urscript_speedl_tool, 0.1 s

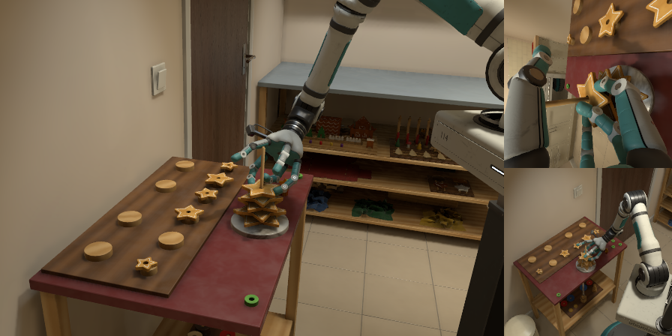R 46 461 1025, -44 54 -71, 73 68 6, 75, tips 0 -93 146, 30 -12 149, -6 -8 130, -21 26 149, -86 -28 147. Base. Camera 566, 1 38 92, 100 -4 0

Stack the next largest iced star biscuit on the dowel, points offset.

speedl(in_tool([0.000, 0.000, 0.000, 0.00, 0.00, 0.00]), a=5)
rq_move(133)
set_thumb([0.000, 0.000, 0.000])
set_index([0.187, -0.078, 0.036])
set_middle([-0.030, -0.041, -0.073])
set_ring([-0.116, 0.121, 0.032])
set_little([0.000, 0.000, 0.000])
set_base([0.000, 0.000, 0.00])
